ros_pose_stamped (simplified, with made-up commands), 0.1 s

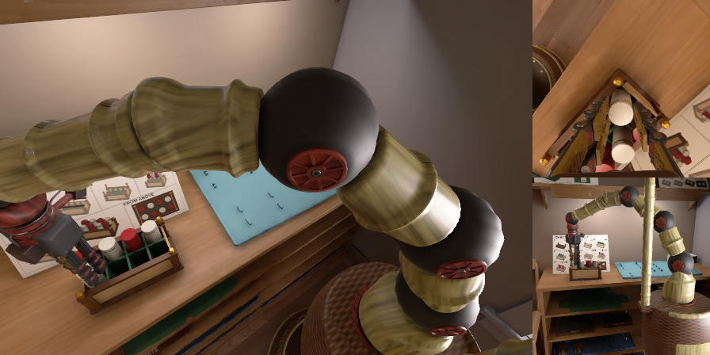R 421 573 926, 0 0 -100, 66 75 0, 33. Base. Camera 58 383 1458, 58 -38 -72, -49 -87 7
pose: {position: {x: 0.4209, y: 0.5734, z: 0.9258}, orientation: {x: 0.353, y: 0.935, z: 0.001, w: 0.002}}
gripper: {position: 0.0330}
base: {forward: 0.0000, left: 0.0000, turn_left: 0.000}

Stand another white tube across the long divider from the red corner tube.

pose: {position: {x: 0.4199, y: 0.5734, z: 0.9219}, orientation: {x: 0.353, y: 0.935, z: 0.001, w: 0.002}}
gripper: {position: 0.0432}
